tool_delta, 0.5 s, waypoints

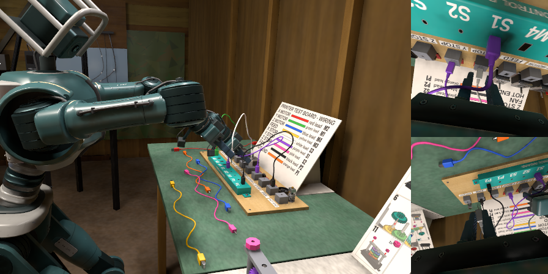R 84 300 954, 68 71 18, -26 1 97, 13. L 172 394 1184, 69 71 18, -25 0 97, 26. Base. Camera 467, 1 25 97, 100 -3 0

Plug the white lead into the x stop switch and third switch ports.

R500500500500500500487 L509500386500500500500 B500500500
